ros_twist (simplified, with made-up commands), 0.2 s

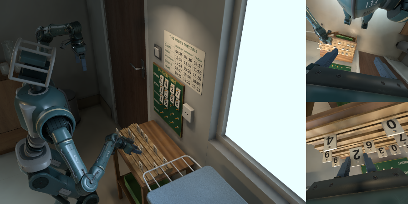R 455 -264 784, 71 -3 -70, 4 100 0, 39. L 285 46 1266, 0 0 -100, 0 100 0, 110. Camera -59 -1370 1930, 41 73 -55, 86 -50 -2

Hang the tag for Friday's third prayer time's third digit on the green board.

right_twist: {linear: {x: 0.156, y: 0.052, z: 0.146}, angular: {x: 0.00, y: 0.00, z: 0.00}}
right_gripper: {position: 0.030}
left_twist: {linear: {x: 0.000, y: 0.000, z: 0.000}, angular: {x: 0.00, y: 0.00, z: 0.00}}
left_gripper: {position: 0.110}
